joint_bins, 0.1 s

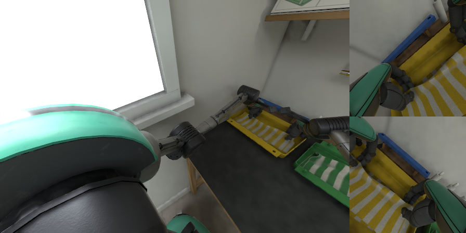R joints 63 0 -46 53 20 -60 39, 687 32 30, 0 15 -99, 100 6 1, 4, tips 16 39 122, 23 59 124, 6 59 124, -10 41 59, -22 40 54. L joints 56 8 -14 57 15 -61 -6, 723 202 28, 4 8 -100, -98 21 -3, 5, tips 15 -38 123, 23 -57 125, 6 -59 124, -10 -41 59, -22 -41 54. Torso joints 199. Base. Head 50 35. Camera 135 67 514, 41 63 -66, 75 -64 -14

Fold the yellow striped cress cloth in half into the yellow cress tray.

129 127 128 125 129 129 127 60 128 127 128 128 128 128 128 128 128 128 128 128 128 128 128 130 129 124 126 131 129 130 58 128 128 128 128 128 128 128 128 128 128 129 128 128 128 128 128 128 128 128 128 128
